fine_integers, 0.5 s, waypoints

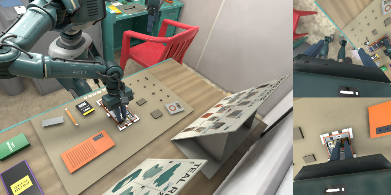R 404 -420 29, 22 -15 -96, -58 -82 -1, 14. L 414 -48 273, 0 0 -100, 0 -100 0, 110. Base. Camera 543 -834 614, -9 69 -72, 96 25 12
40373,-41957,2867,28974,-9177,3984,1414,41410,-4760,27313,31413,23,8,11000,0,0,0

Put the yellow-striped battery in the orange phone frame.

40068,-41974,4224,29065,-8701,4015,1414,41409,-4761,27314,31413,23,8,11000,3,-3,1
